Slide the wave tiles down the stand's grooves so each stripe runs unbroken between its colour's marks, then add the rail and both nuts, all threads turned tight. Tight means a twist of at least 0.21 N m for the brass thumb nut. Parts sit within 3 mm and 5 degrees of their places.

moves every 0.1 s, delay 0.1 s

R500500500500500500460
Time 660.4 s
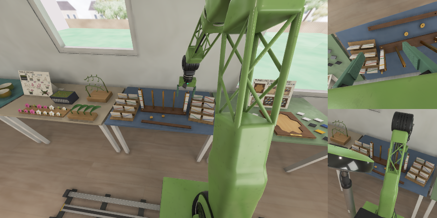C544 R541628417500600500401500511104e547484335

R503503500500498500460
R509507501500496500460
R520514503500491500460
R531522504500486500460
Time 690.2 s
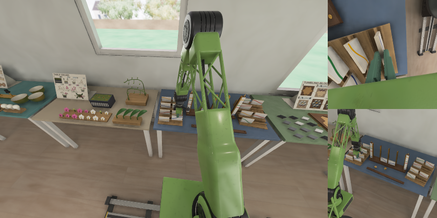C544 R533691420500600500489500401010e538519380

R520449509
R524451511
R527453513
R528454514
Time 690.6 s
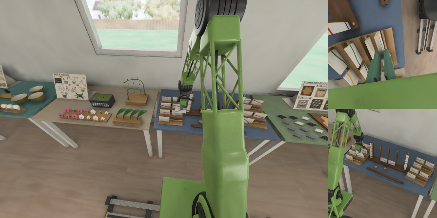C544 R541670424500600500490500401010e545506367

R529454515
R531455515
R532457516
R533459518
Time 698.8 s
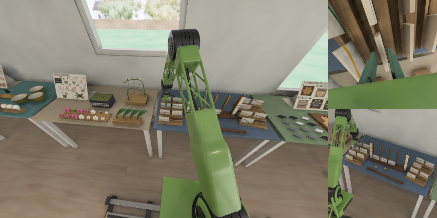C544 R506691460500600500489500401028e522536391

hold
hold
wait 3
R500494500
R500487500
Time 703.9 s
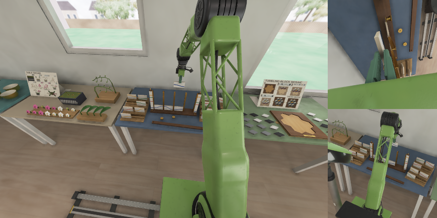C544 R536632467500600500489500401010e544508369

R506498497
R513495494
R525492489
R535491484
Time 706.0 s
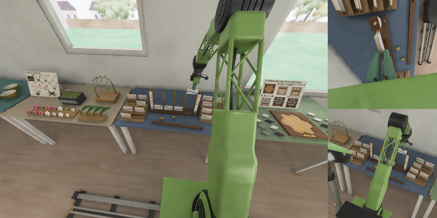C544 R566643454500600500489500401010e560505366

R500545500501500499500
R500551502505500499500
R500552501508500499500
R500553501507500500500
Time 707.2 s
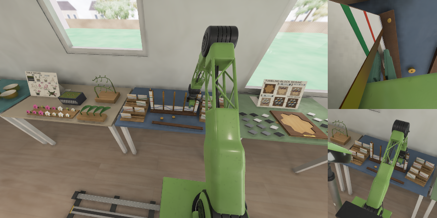C544 R566697454501600509489509401011e562534393

hold
hold
hold
hold
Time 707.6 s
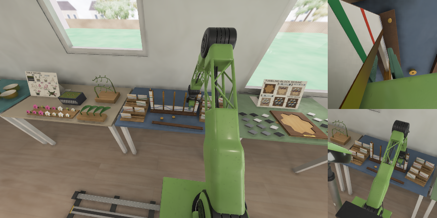C544 R566699455501600508489509401028e562535394

R500493499
R500486497
R499478493
R498473487
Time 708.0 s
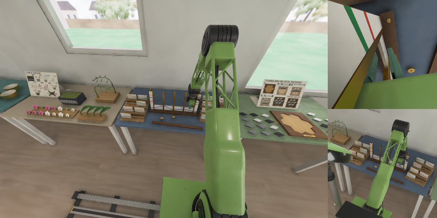C544 R566695454501600509489509401028e562532392

R497469474
R497470461
R501472456
R508475457
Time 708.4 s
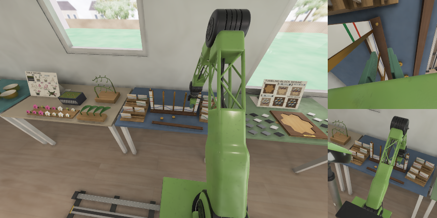C544 R565682441501600509489509401028e561520381

R522480465499501501500
R535484475499502501500
R546489488498502500500
R551493496497503500500
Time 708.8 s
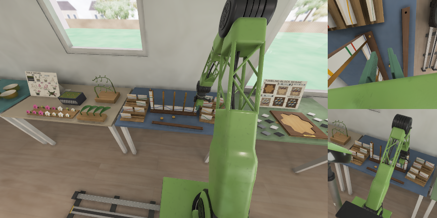C544 R576674428501600508488508401028e567509370

R554497503497504500500
R554499506498504500500
R553501509498503500500
R553503511497503500500
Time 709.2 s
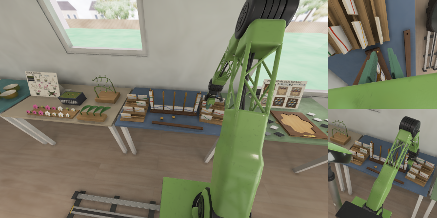C544 R599672429501600505482505402028e582510368

R553505512498504500500
R551508513498504500500
R550513514498503500500
R548517515499502500500
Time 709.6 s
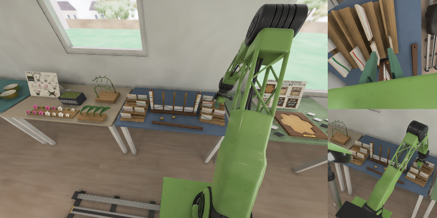C544 R622675435500600501477501403028e596517371

R542524513
R534528510
R520525507
R508518503
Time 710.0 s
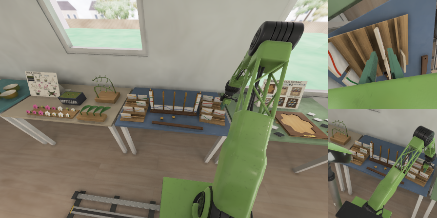C544 R639686440500600500476500403028e609528376

R501509500
R501503500
R500500500
hold
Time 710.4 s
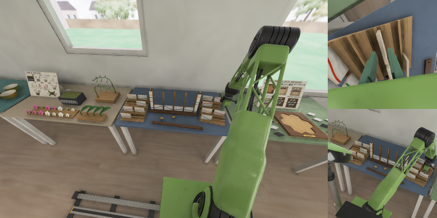C544 R640689440500600500476500403028e611532379

hold
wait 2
R500504500
R500509500
R500514500
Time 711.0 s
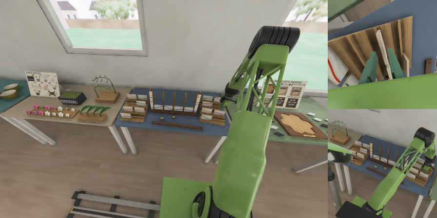C544 R640690440500600500476500403028e611532379

R500514499
R500511499
R500506500
R500503501500501500500
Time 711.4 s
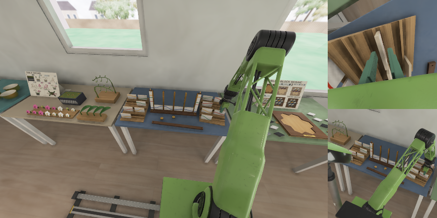C544 R640695440500600500476500403028e612536381

hold
R500500500
R500499500500500500479
R500500500
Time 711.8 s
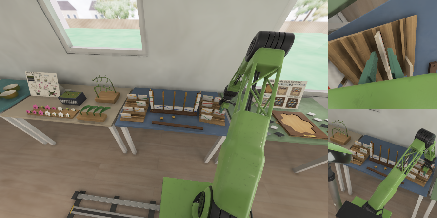C544 R640696440500600500475500403028e613536382

hold
hold
hold
hold
R500494500
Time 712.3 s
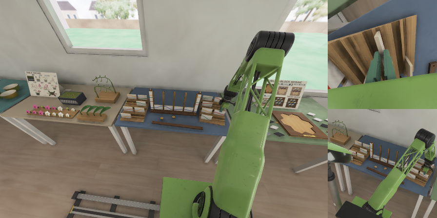C544 R640696440500600500475500403010e613536382

R500486500
R499475500
R499468499
R495458499
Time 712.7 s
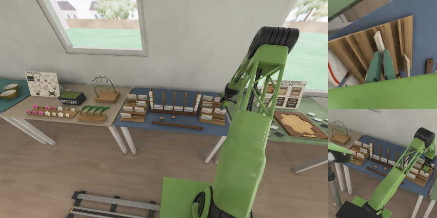C544 R640688440500600500475500403010e611533379

R490451499
R481450499
R473455499
R464461499
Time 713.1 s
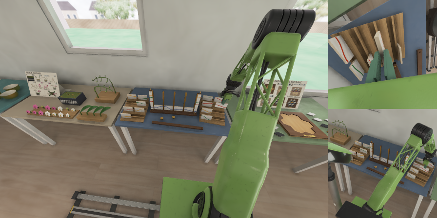C544 R634668440500600500475500403010e604520371

R459465499500499500500
R455470501500498500500
R453474501
R451477503499498501500
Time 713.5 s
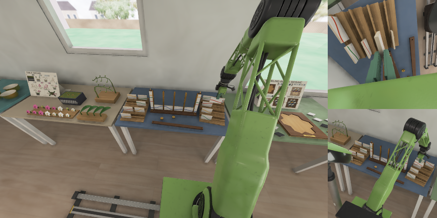C544 R616654440501600501477501403010e591508364

R451478504
R450480505500498500500
R450481505500498500500
R449482506500498500500
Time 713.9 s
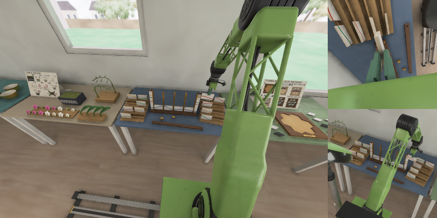C544 R594644441501600500479500402010e578502360

R450483508500498501500
R449482509500498501500
R449483510500498500500
R449484511500497500500
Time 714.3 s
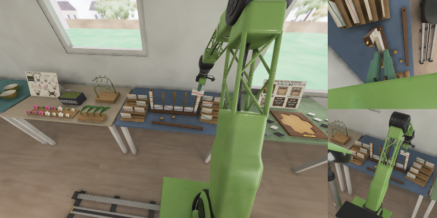C544 R572637444500600500482500402010e565498357

R450484512
R451485513500498501500
R450487514500498501500
R449489514500498500500
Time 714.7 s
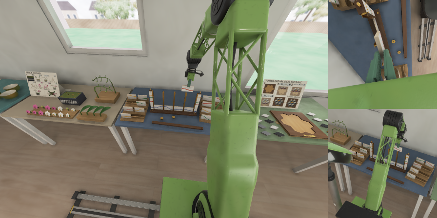C544 R550630450500600500486500401010e553498357

R449492515500498500500
R448497516500498500500
R450504515
R454513514
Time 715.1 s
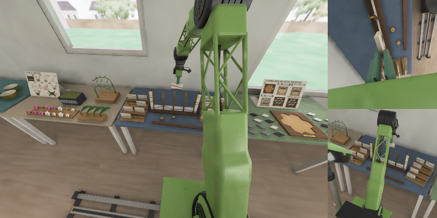C544 R527628456501600500488500401010e541500360

R462520511
R477522507
R491516503
R499508501
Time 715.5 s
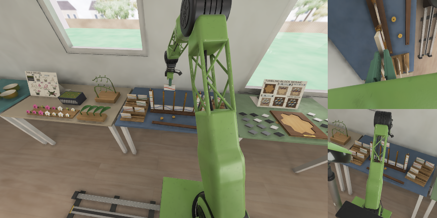C544 R514636460501600500488500401010e532507366

R500503500
hold
hold
hold
R500502499501499500500
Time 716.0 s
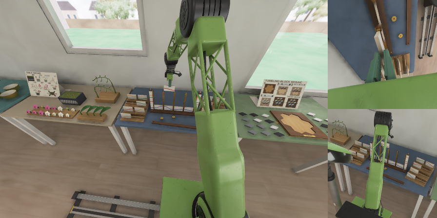C544 R514638460500600500488500401010e531508367

R500505499
R500508499
R500510499
R500515499
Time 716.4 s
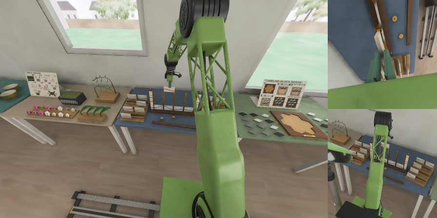C544 R514640460500600501489501401010e531508368

R500522500
R500534501501500500500
R500543501502500500500
R500548500505500500500
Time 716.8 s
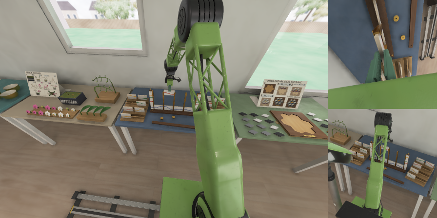C544 R514652460500600502489502401010e530512372

R500550501507500500500
R500547500505500499504
R500545500
R500536500
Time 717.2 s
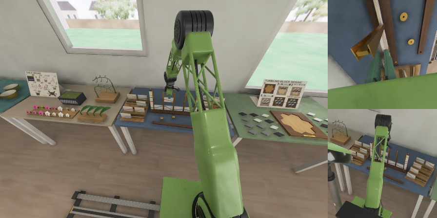C544 R514673460501600509489509401011e528521380

R500527500
R500516499
R500509500500500500518
R500504500
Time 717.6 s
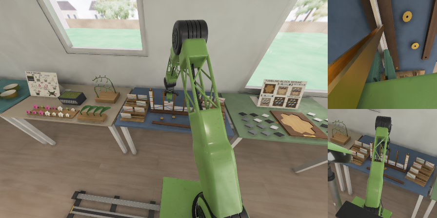C544 R514683460501600508489508401013e527528386

hold
hold
hold
hold
R500493500
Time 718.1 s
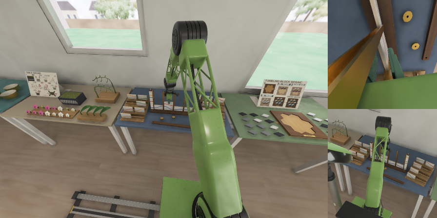C544 R514684460501600508489508401029e527529386

R500484500
R500474500
R500466500
R500456501
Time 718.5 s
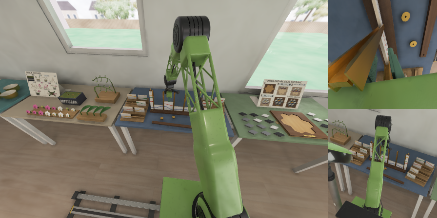C544 R514676460501600508489508401029e527525383

R502447504
R507446507
R515450510500501500500
R529463511499502501500
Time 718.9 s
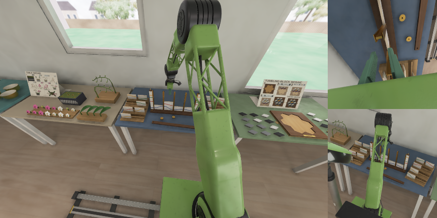C544 R516654462501600509489509401029e530514374

R543476510498502501500
R551490509498503500500
R554499506498503500500
R556506505499503500500
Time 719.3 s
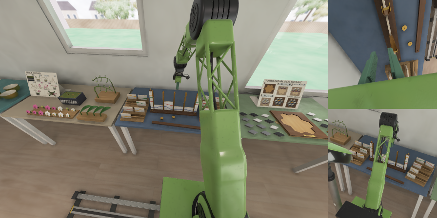C544 R534645466501600506485506401029e541510371

R556510503499503500500
R555512502498503500500
R554514502498503500500
R554516501498502500500
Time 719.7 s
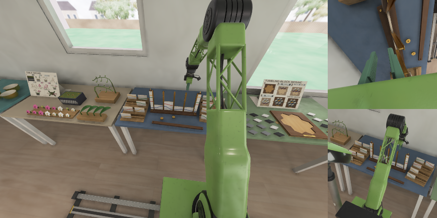C544 R559649468500600504481504402029e554513375

R553517500499502500500
R553520500499502500500
R553521499499502500500
R552523498499502500500
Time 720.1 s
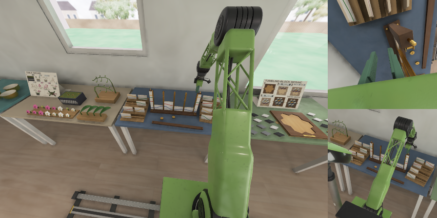C544 R582657468500600501478501402029e568518379

R550524497499502500500
R548527497
R547531497
R541534496
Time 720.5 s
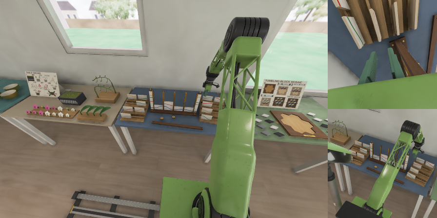C544 R603668467499600500476500403029e582526383

R532536497
R518530498
R507520499
R502510499
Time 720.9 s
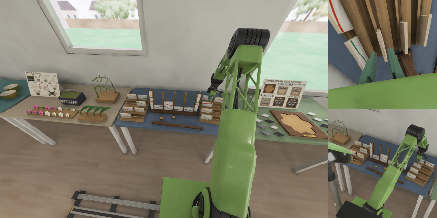C544 R615682466499600500476500403029e592535388

hold
R500500500
hold
hold
hold
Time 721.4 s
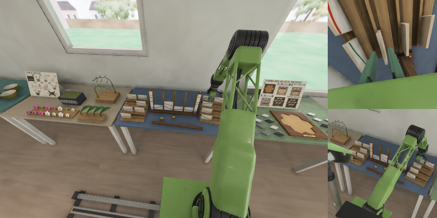C544 R615684466500600500476500403029e593536389

R500504500
R499510500
R499514500
R499514500
R500511500
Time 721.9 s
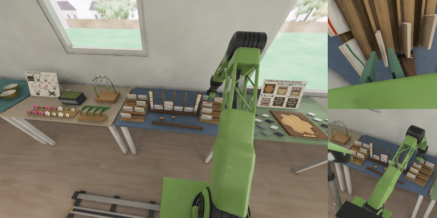C544 R615687466500600500476500403029e593538391

R500507500
hold
hold
R500500500500501500479
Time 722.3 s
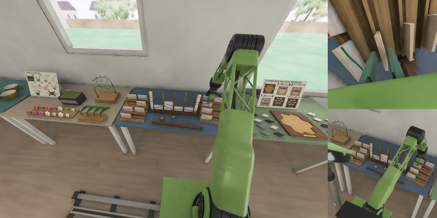C544 R615690466500600500476500403029e593540392

hold
hold
hold
hold
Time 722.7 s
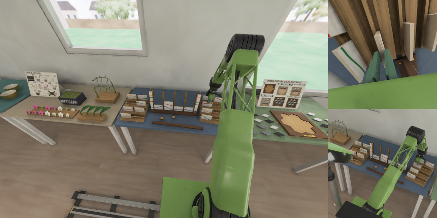C544 R615690466500600500475500403010e594540392

hold
R500500500500500500497
hold
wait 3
R500493500
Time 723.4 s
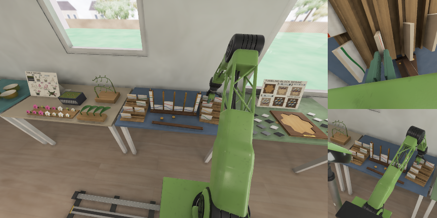C544 R615690466500600500475500403010e594540392

R500485500
R500474500
R498466500
R492456499
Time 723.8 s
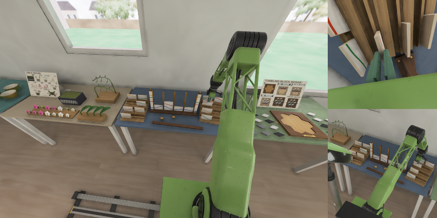C544 R615684466500600500475500403010e593537390

R485449498
R479449497500499500500
R474451496499498500500
R471452496499498500500
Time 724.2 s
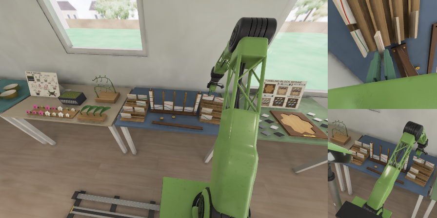C544 R609664465500600501476501403010e587524381

R470453496500498500500
R468455495500497500500
R465457494500496500500
R461460493500495501500
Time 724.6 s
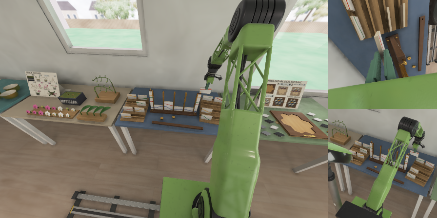C544 R596644463500600500479500402010e577512371

R458464491500495501500
R455475488499495500500
R455487486499495500500
R463506487
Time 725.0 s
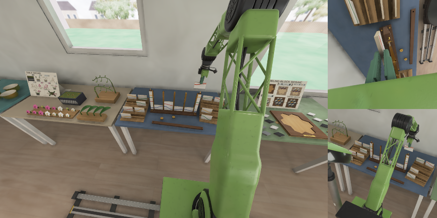C544 R578629459500600500487500401010e566503363

R474520489
R486524494
R495518498
R500510499
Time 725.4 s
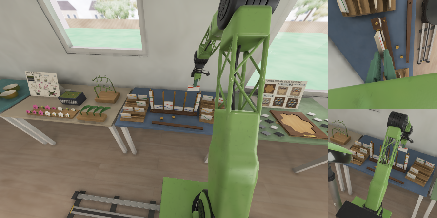C544 R566635454500600500489500401010e560502362

R500504500
hold
hold
hold
